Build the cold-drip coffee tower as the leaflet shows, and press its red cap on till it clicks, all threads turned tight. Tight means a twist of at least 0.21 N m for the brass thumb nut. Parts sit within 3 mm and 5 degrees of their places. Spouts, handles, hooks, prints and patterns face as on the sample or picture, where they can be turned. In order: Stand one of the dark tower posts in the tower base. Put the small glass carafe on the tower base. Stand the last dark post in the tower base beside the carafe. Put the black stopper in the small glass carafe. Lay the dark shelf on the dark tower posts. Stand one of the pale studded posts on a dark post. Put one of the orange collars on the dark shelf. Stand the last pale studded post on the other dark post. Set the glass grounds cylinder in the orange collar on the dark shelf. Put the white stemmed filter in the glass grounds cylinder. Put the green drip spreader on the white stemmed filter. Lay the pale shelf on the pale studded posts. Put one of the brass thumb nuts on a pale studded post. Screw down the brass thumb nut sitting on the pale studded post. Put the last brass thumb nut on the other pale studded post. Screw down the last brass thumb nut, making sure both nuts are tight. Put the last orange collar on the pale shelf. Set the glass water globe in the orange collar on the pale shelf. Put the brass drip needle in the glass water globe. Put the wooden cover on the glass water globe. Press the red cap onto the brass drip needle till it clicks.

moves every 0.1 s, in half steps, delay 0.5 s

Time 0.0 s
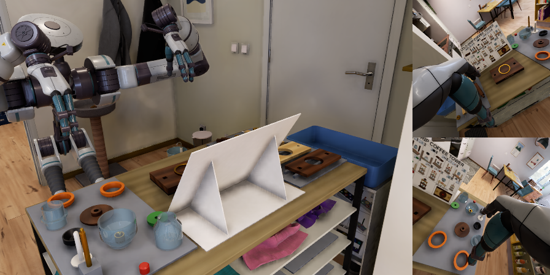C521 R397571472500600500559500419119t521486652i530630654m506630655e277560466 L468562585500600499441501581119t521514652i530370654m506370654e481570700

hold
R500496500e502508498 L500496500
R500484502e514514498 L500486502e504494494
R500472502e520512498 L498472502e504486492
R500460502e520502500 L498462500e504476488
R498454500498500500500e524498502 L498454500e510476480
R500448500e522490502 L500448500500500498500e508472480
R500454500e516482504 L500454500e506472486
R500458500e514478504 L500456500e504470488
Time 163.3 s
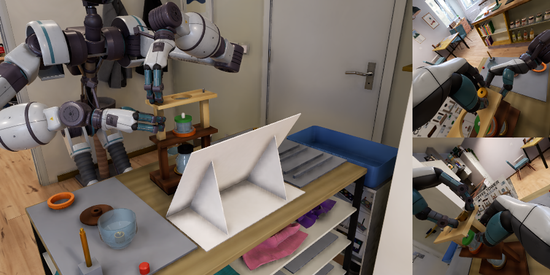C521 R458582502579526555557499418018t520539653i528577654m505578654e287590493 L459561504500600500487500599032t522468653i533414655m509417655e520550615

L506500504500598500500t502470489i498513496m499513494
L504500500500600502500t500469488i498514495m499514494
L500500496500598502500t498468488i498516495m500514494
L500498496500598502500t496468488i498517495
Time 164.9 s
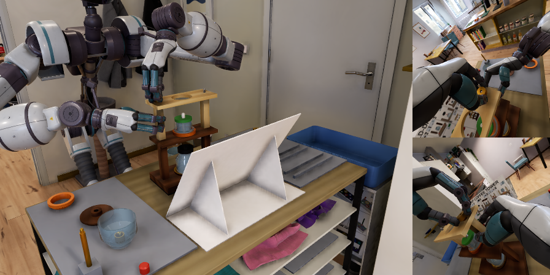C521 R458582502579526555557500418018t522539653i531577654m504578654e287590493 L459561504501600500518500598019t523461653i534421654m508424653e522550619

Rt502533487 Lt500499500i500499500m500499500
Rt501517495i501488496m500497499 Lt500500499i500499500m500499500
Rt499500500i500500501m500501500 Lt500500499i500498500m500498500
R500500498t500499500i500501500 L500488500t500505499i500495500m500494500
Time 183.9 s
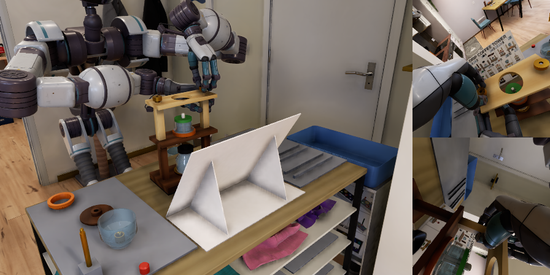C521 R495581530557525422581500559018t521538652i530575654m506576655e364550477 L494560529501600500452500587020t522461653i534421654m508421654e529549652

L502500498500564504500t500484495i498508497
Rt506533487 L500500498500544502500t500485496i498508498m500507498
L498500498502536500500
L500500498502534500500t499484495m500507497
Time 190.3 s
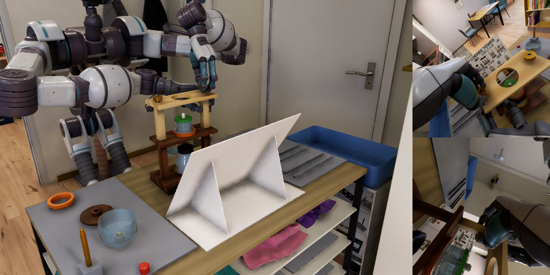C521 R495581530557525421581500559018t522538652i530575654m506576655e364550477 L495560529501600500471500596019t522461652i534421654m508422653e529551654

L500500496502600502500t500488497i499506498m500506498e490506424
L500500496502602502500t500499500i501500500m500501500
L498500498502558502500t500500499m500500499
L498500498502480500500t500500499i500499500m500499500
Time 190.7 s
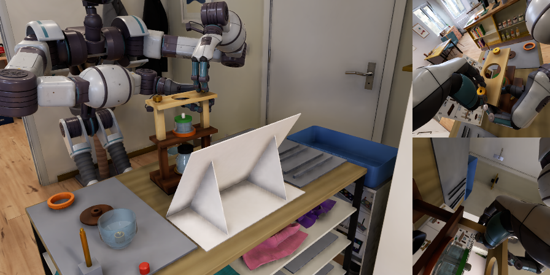C521 R495581530557525422581500559018t522538652i530575654m506576655e364550477 L495561529501600499539500592019t522461652i534421654m508422653e528555651

L500498502502424498500
L500498506500404500500t500499500i500498500m500499500e514488582
L498498504498402500500t501503500i500496500m500496500
L498500500498402500500i500496500
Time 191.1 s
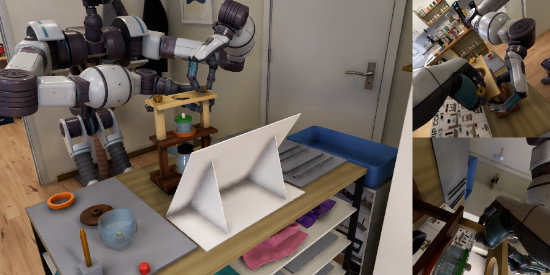C521 R495581530557525421581500559018t522538652i530575654m506576655e364550477 L495561529500600499589501546022t522463653i535420654m508421654e526556637

L498502498498404500500i500498500
L498502498498404500500t500503500
Rm500487494 L498500500498404498500t499499501i499502501m501502501
L498500500498402498500t499498501i499504501m501504501
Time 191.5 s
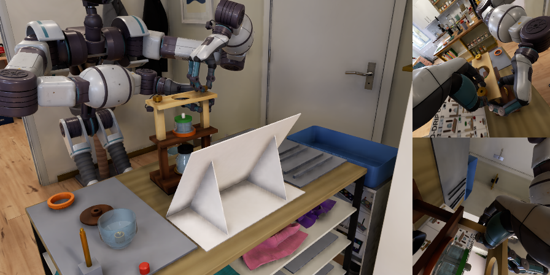C521 R495581530557525422581500559018t522538652i530575654m506576655e364550477 L495560529501600501554499584025t522464652i535418654m509420654e528553651

L498500498498402498500i499505500m500504500e498478448
L498500498500400498500t500496500i500506500m500504500
L498500498500430498500t500497499i500503499m500502499e494472442
L498504498502504498500t501485496i499507498m500507497
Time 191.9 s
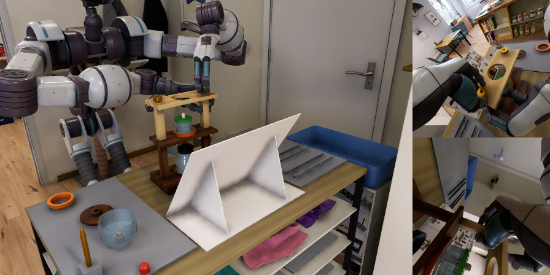C521 R495581530557525422581500559018t522538652i530575654m506576655e364550477 L495560529500600501496499600031t522467652i535415654m509417654e529551655

L502504500502568498500t503473492i498512496m499512495e508498560
L504504504500596500500t504469489i498515495m499514494
L504502502500600500500
L502502498500598502500t503473491m499513495
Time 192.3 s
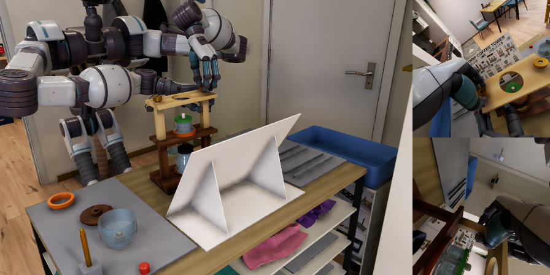C521 R495581530557525422581500559018t522538652i530575654m505576655e364550477 L495560529499600499432500573025t521466653i534420655m509421654e529547646

L502502496500596502500t502476492i498513496m499512496
L502502496498596502500t502478493i498512496m499511496
L502502498500596502500t501482494i498510497m500509497e496518472
L502502498500598504500t501484495i498509497m500507497
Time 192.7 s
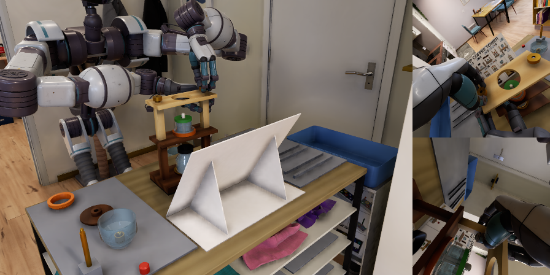C521 R495581530557525422581500559018t521538652i530575654m505576655e364550477 L495560529501600500456500590020t522462653i534421654m509423654e529546652

L500502496502600502500t501489497i499506498m500505498
L500502496502602502500t500497499i500502499m500502499
L500500498502584502500t500501500i500501500m499500500e488500422
L500500498502514500500i500499500m500499500
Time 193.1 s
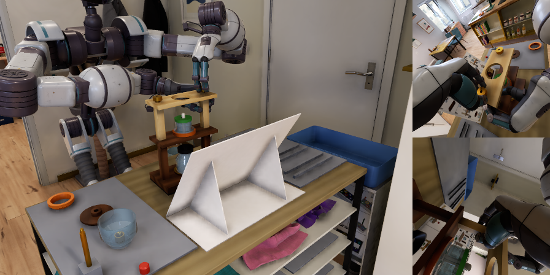C521 R495581530557525422581500559018t521538652i530575654m505576655e364550477 L495560529502600499532500595019t522462653i535421654m508424654e529551654

L500498500502442500500
L500498506500406500500t500501500i500499500m500499500
L500500506498400500500t500503500i500497500m500497500e510484578
L498500500498404500500t500505500i499495500m500493500
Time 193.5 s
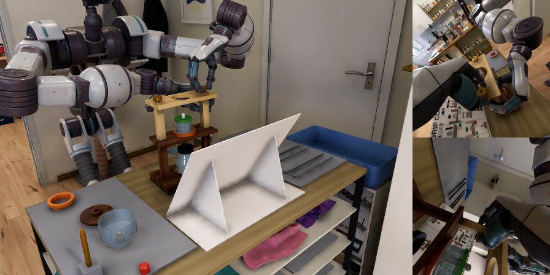C521 R495581530557525421581500559018t521538652i530575654m505576655e364550477 L495561529501600499581500558021t522463653i535421654m508423654e527553642

L498500498498408500500i499494500m501494500
L496502498498410500500t500502500i499498500e502500518
L498500500498410498500t500499500m501500500e500508494
L498500500498406498500t500495500i500504500m500504500
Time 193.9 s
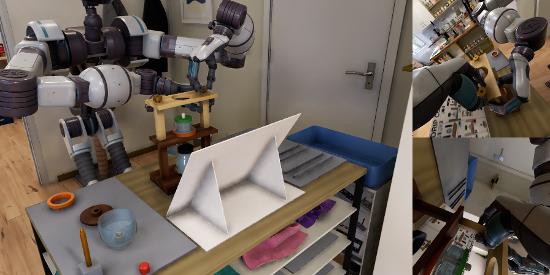C521 R495581531557525422581500559018t521538652i530575654m505576654e364550477 L495560529501600500560499580025t522465653i535419654m508421654e529551651

L498498498498402498500i500504500
L498500498500400498500i500504500m500505500
L496500498500402498500t500497500i500504500m500504500
L498500496500428498500t500502500i500504500
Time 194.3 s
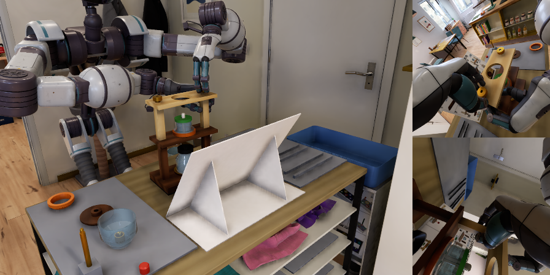C521 R495581530557525422581500559018t521538652i530575654m505576654e364550477 L495560529500600500506500600035t522469653i534413654m509415654e529549656

L498500496500466498500t501493498i499503499m500503499e494488464
Lt502479494i499508497m499509496
Lt504466488i498513495m499514493
Lt504467487i498515495m499515493
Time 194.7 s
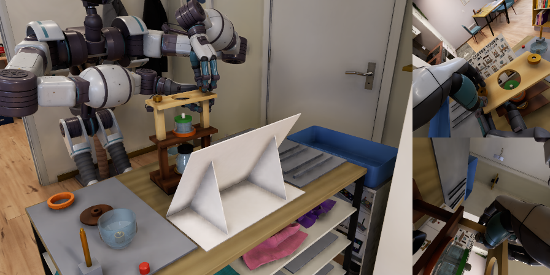C521 R495581530557525421581500559018t521538652i530575654m505576654e364550477 L495560529499600500434500575026t521465653i534418654m509420654e528548643

Lt504467487i498516495m500516493
L502502500502530500500t503468488m500515494
L502502500502570500500t503470488
L504504502500594500500t503472490i497514496m499514495
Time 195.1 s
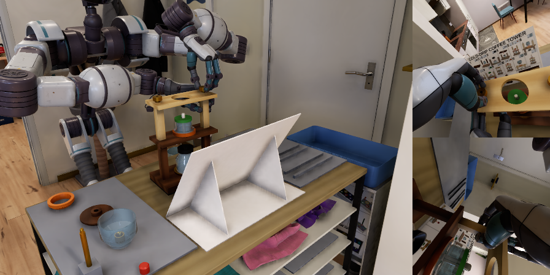C521 R495581530557525422581500559018t521538652i530575654m505576655e364550477 L495560529500600499418500557020t522462652i534421654m508422654e527546639

L504504502498602502500t503475491i497512496m499512495
L504504500498600502500t502478493i498511497m499510496e504510560
L504504498498596502500t501480494i498510497m499509496e502498538
L504502496500594502500t501482495i499509498m500508497
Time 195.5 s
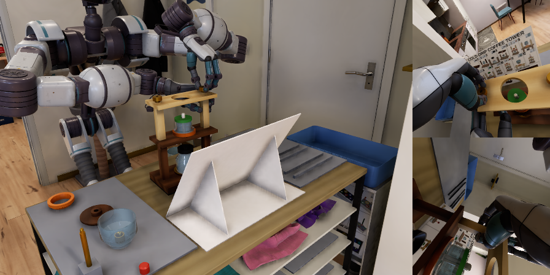C521 R495581530557525422581500559018t522538652i530575654m505576655e364550477 L494560529500600500427500569019t522461652i534421654m509423653e528547644

L504502496500594504500t501483495
L502504496500594504500
L502504498500598502500i498508498m500507497
L502504496502602502500t500490497i499505498m500505498e490510420
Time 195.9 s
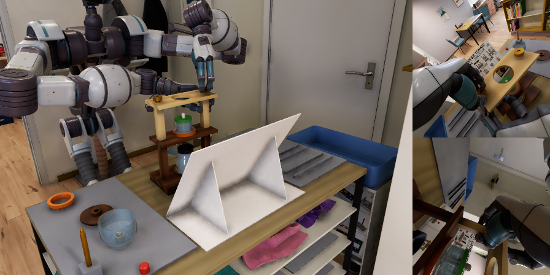C521 R495581530557525422581500559018t521538652i530575654m505576655e364550477 L495560529502600500490500599019t522462652i534421654m509423654e529549656

L502502496502602502500t500498500i500501500m500501500
L500502496502572500500t500501500i501500500m499500500
L500502498502498500500t500501500i500499500m500499500
L498500504502432500500t500501500e512490564
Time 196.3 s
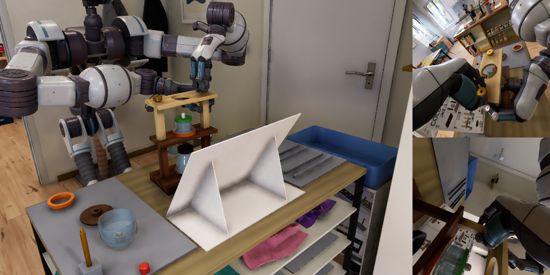C521 R495581530557525421581500559018t521538652i530575654m505576655e364550477 L495560529501600499547500588020t522462653i534421654m509423654e529552652

L500498508502404500500i499499500m500499500
L500496506500400500500t500504500i500496500m500496500
L498502500498402500500i500496500m500496500
L498502498498406500500i500496500
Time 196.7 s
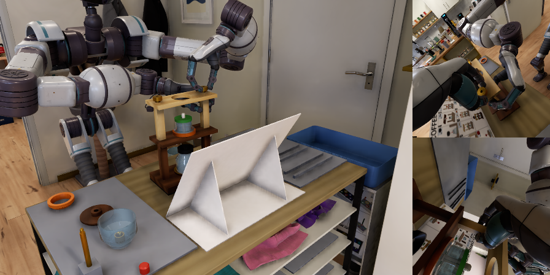C521 R495581530557525422581500559018t521538652i530575654m505576655e364550477 L495561528500600499591500541023t522464653i535419654m509422654e527554638

L496500500498408498500i500499500m500498500e502496520
L498500500498408498500t500499500i499501500m500501500e498508492
L498500498498404498500t500495500i499505500m500505500
L498500498498400498500t500496500
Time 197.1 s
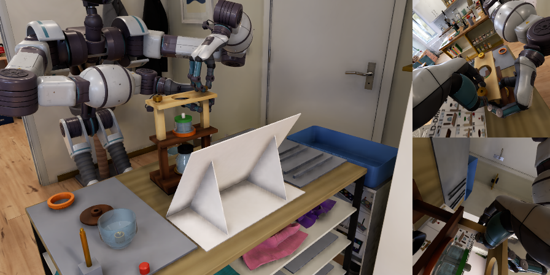C521 R495581531557525422581500559018t521538652i530575654m505576654e364550477 L495560529500600501546499589028t522466653i534416654m509419654e529550654

L496500498498398498500t499496500i500504500m500504500
L498500498500408498500t499502500i500505500
L500502498500472498500t501490497i499505498m500504498e498490474
L500504498502548498500t503476492i498510496m499510495
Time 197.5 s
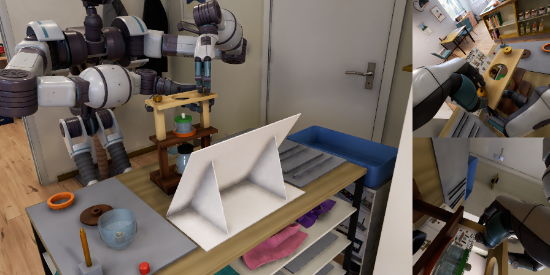C521 R495581530557525421581500559018t522538652i530575654m505576654e364550477 L495560529500600500481500598031t522468653i534415654m509417654e529550653

Rt505532488i499475490 L502502504500590498500t505465487i498514495m499515493
L504500504500600500500
L504500500500600502500i498516495
L502500496500600502500t503469488m500515494e498514520
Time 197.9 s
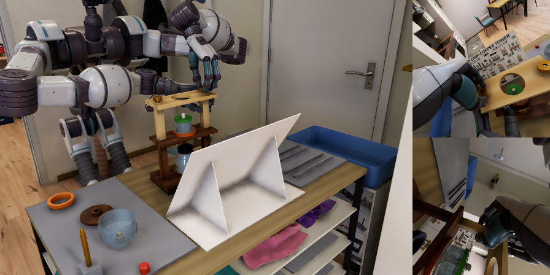C521 R495581530557525422581500559018t522538652i530575654m505576654e364550477 L495560529499600499425500566024t521466653i534420655m509422654e528548643

L500500496498598502500t502470489m500514495
L502500498500596504500t502472490i498515496m499513495
L502502498500598504500t502475491i498513496m499512495
L500500496500600502500t501479493i498511497m499510496
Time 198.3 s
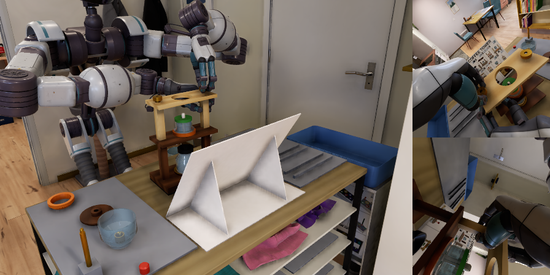C521 R495581531557525421581500559018t521537652i529575654m505576654e364550477 L495561530501600500477500597019t522461652i534420654m508423653e529551654

L500500496502602500500t500491498i499505499m500504499
L498500498502600500500t500501500i500501500m501500500e486496408
L498500498502544502500i500499500m501500500
L500498500502466500500m500499500
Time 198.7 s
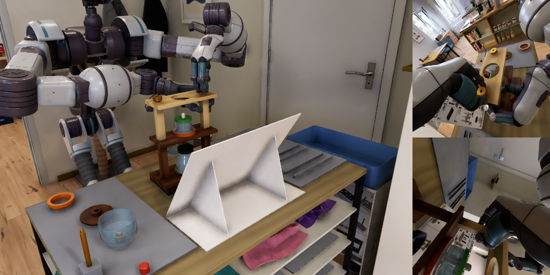C521 R495581530557525421581500559018t521538652i528575654m505576654e364550477 L495561529501600500546500589019t522461652i534420654m508423654e528555650

L502498504502414500500t500499500i500499500m500499500
L500498506500400500500t500501500i500498500m500498500
L498500504498400500500t501504499i500496499m500496499e510482578
L496500500498402500500i500495499m500496499
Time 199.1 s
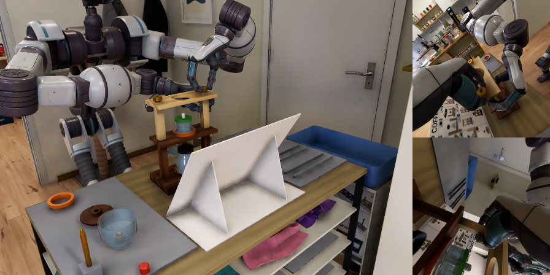C521 R495581530557525421581500559018t521538652i528575654m505576654e364550477 L495561529500600498592500540022t522463653i534419655m509422654e526556636

L496500498498404500500t500502500i500498500m500498500e504492534
L498500500498406500500t499502501m500498501e498512500
L498500500498406498500t499500501m500501501
L498500498498402498500t499498501i500504501m500504501
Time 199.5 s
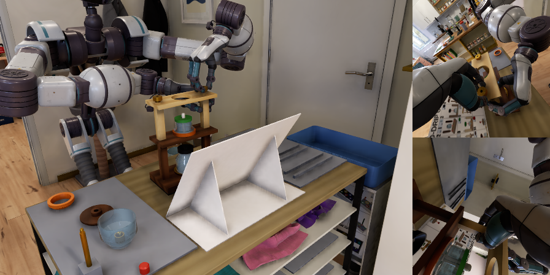C521 R495581530557525422581500559018t521537652i528575654m505576654e364550477 L496561529501600500562499578025t522464653i534417655m509420654e528555647

L496500498498398498500t500497500
L498500498500398498500t500496500i500505500m500504500
L498498498500436498500t500496500i500506499e496472448
L498502498500512498500t500501500i500502499
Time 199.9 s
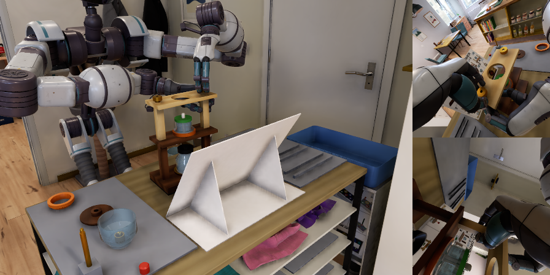C521 R495581530557525422581500559018t521537652i528575654m505575654e364550477 L495560529500600500489499599033t522468653i534414654m509416654e528553653

L502502502500572498500t501490497i499506498m500506497e508496562
L504502504500598500500t502476493i498511497m499512495
L504500502500602500500t503466487i497516495m499516493
L502500498498600502500i498517495
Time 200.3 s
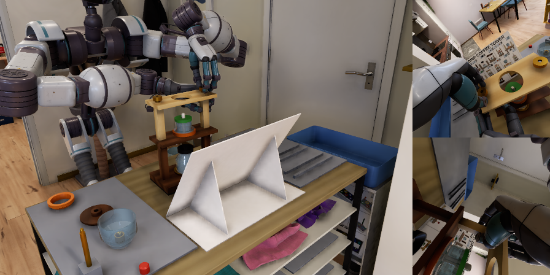C521 R495581530557525421581500559018t521537652i528575654m505576654e364550477 L495561529499600499428500569025t521465653i534419655m509421655e528550642

L500500496498598502500t502470489
Rt504533488m501488494 L500498498500596502500t501473490i498517495m500513495
L500500498500596502500t501476492i497514496m500512496
L502500496502598504500t500480494i498512497m500510497e492512440
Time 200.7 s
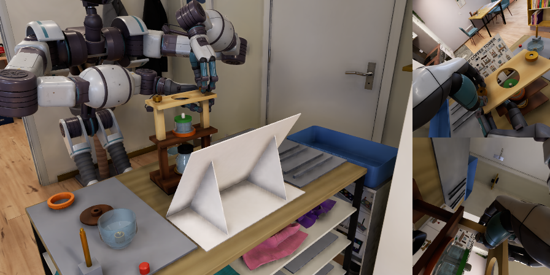C521 R495581530557525422581500559018t521537652i528575654m505575654e364550477 L495561529501600501460500592020t522463652i534421654m509423654e529550651

L502500498502602502500t500488497i499507498m500506498
L500500496502602502500t500497499i500502499m500502499
L498500498502578502500t500500499i500500499m500500499
L498498500502506500500i500499500m500500499e500494492
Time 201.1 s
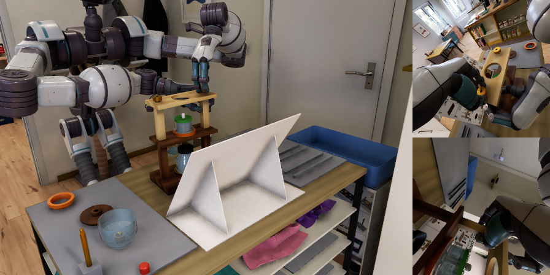C521 R495581530557525421581500559018t521537652i528575654m505575654e364550477 L495561529502600500538500593019t522462652i534421654m509424654e528555651

L500498502502436498500t500500499m500499500e512490558
L500496506500404498500t501500500i500499500m500499500
L500498506498398500500t501503501i500497500m500497500
L498500502498400500500t500505501i499494500m500493500
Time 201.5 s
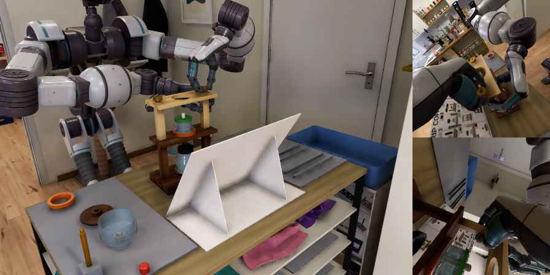C521 R495581530557525421581500559018t520537652i528575654m505576654e364550477 L495561529501600499585500552021t522463653i535420655m509423655e526557639

L498500498498402500500i499494500m500493500
L496500498498404500500t499502500i499498500m500496500e502502518
L496500500496404500500t499498500i500502500m500502500
L498500500498402498500t499495500i500505500m500505500
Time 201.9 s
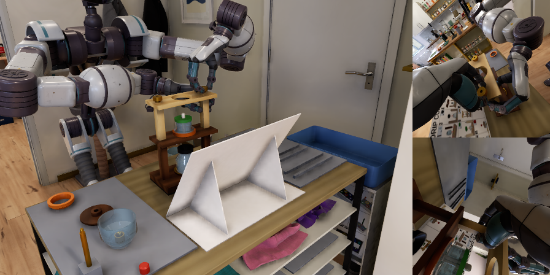C521 R495581530557525422581500559018t520537653i528575654m505576654e364550477 L495561529501600500562499578025t522465652i535418654m509421654e528555649

L498498498498398498500i500505500m500505500
L496500496498398498500t500496500i500505500m500505500
L496500496500404498500t500497500i500505500m500504500
L498498498500438498500t501495499i499503499m500502499
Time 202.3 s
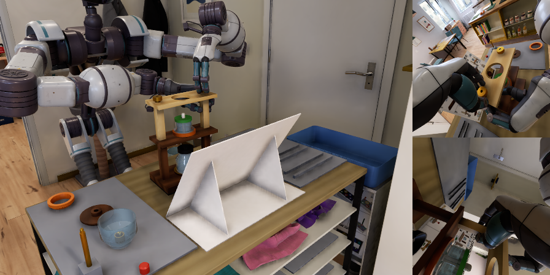C521 R495581530557525422581500559018t520537653i528575654m505576654e364550477 L495561529500600501497499600035t522469653i534413655m509414654e528554654

Lt502481494i498508497m500507496
Lt504469489i498513496m499513494
Lt504471489i498513496
Lt503477493i499512497m499510497
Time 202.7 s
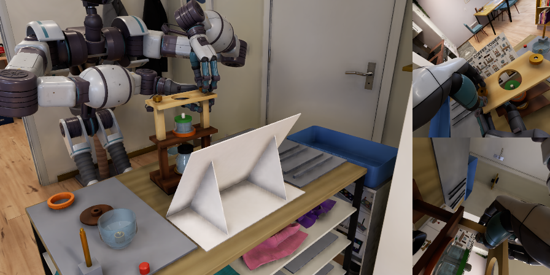C521 R495581530557525422581500559018t520537653i528575654m505576654e364550477 L495561529499600499432500573025t521465653i534419655m509420654e527551642

L500500498500510498500t502480494m500509497e504488514
R498502502498498500500 L500502500502546500500t503479493
L502502502502582502500t502482494i498510497m500507497e512502580
L504504502500598502500
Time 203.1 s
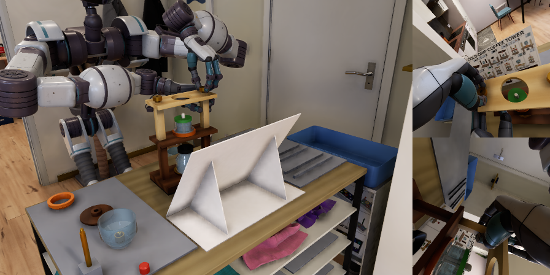C521 R495581530557525422581500559018t520537653i528575654m505576654e364550477 L495561529500600499420500559020t521462652i533420654m509423653e527551638

L504502500498600502500t502481494
L504502498498598502500
L504502496500596504500t502480494
L504502496500596504500
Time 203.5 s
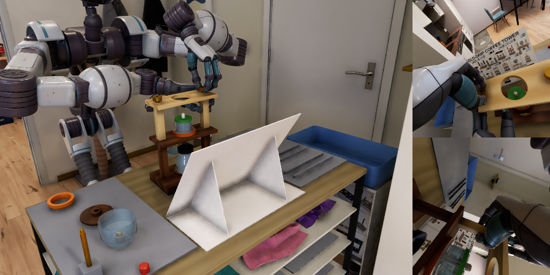C521 R495581530557525422581500559018t520537653i528575654m505575654e364550477 L495561529501600500428500570019t521462653i534421654m509423653e528550642

L504502496500596502500
L502502496500598502500e494512448
L502502496500594502500t501485496i499508498m500505498
L500502496502574502500t500495499i500503500m500502500
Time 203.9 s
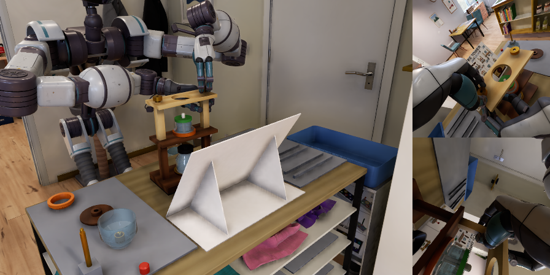C521 R495581530557524422580500559018t520537653i528575654m505575654e364550477 L495561529502600500499500600020t522462653i534420654m509423653e529553655

L500502496502550502500t500501500i499500500m500499500
L500500498502536500500i500499500
L500502500502534500500t499501500
L500502498502534500500i500500499m500499500
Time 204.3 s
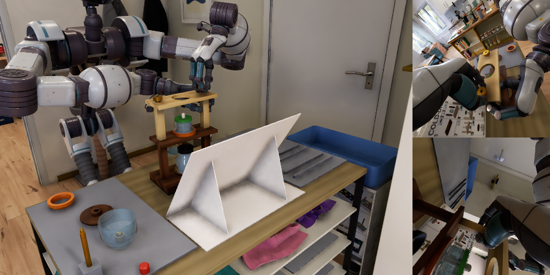C521 R495581530557524422581500559018t520537653i528575654m505575654e364550477 L496561529501600499563500577020t522462653i534420654m509423653e527556646

Rt505533487m501489495 L500502498502524500500t499503500i500498500m500496500
L498500500502480498500t500504500i500497500m500495500e506492522
L498498506500430498500t500503500i500497500m500497500
L500496508500404500500t500502500i500499500m500497501
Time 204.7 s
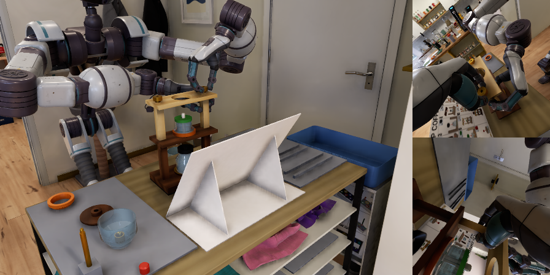C521 R495581530557524422581500559018t520537653i528575654m505575654e364550477 L496561528500600499585501552023t522464653i534418655m509422653e526557639

L498498506498400500500
L498500500498402500500t500501500m500498501
L498500498496404500500t500501500m500498500
L498500500496404500500e504476534
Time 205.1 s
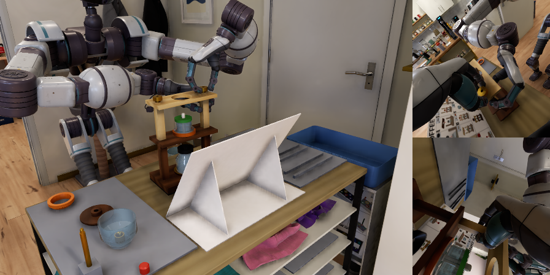C521 R495581530558524422580500559018t520537652i528575654m506575654e364550477 L495561528500600500590500544029t522466653i534416655m509419653e526556636

L498500502498404498500t500500501i500501500m500501500
L498498500498402498500t500496500i500505500m500504500
L498500498498402498500t500495500
L498500498498400498500t500495500i500505500m500505500
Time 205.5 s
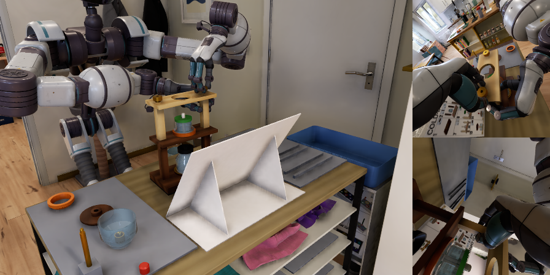C521 R495581531558524422580500559018t520537652i528575654m506575654e364550476 L495561529501600501541499591032t522468653i534415655m509416654e528554651

L498500498498404498500t500499500i500501500m501500500e492480424
L498500498500464498500t501487496i499506498m500505498
L500502498500542498500t503474491i498512496m499510495
L504502502500586498500t504468488i498515495m499514494
